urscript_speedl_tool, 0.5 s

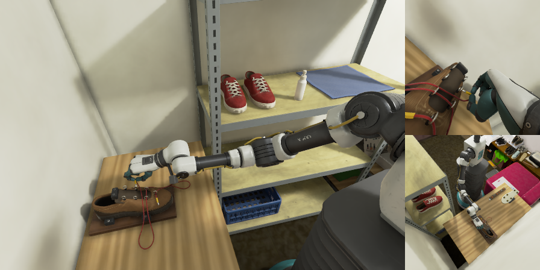R -307 623 524, -54 84 6, -82 -52 -23, 0, tips 17 38 106, 19 52 108, 7 44 64, -10 41 58, -22 41 52. Base. Camera 734, -4 62 78, 100 6 0

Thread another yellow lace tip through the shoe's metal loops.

speedl(in_tool([0.018, 0.002, 0.001, -0.02, -0.01, -0.10]), a=5)
rq_move(255)
set_thumb([0.000, 0.000, 0.000])
set_index([0.000, 0.000, 0.000])
set_middle([0.000, 0.000, 0.000])
set_ring([0.000, 0.000, 0.000])
set_little([0.000, 0.000, 0.000])
set_base([0.000, 0.000, 0.000])
